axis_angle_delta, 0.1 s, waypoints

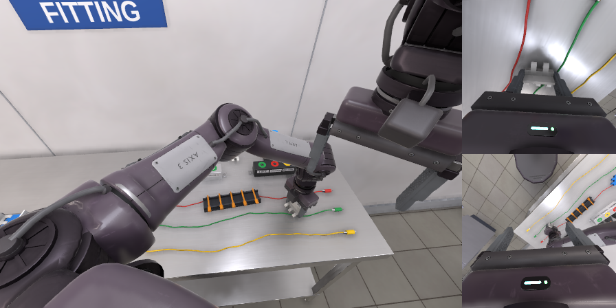R 376 3 444, 0 0 -100, 0 100 0, 110. L 588 79 15, 0 0 -100, -48 -88 0, 56. Base. Camera 125 47 670, 60 41 -69, 57 -82 0

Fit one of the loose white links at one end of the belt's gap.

right position: 0.0 0.0 0.0; rotation: 0.20 -0.98 0.06 0.1
left position: 0.1 0.0 2.8; rotation: 0.90 0.43 -0.03 0.4; gripper: 4.7
base: -0.1 0.0 0.0
